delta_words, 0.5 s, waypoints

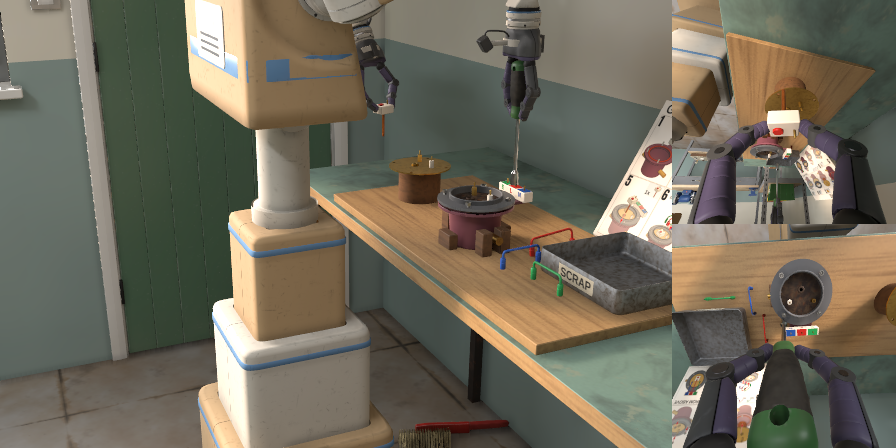R 327 312 1468, 1 100 0, -29 0 96, 20, tips 0 -19 146, 0 18 146. L 100 373 1842, 29 88 -38, 80 0 60, 31, tips 0 24 146, 0 -23 146. Base. Camera 591, 0 34 94, 100 1 0

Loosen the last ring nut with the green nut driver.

R right 2 near 4 cw 13 close 14t500525488i500465481 L up 1 tipaway 0 close 15t500489496i500516494 B500500500
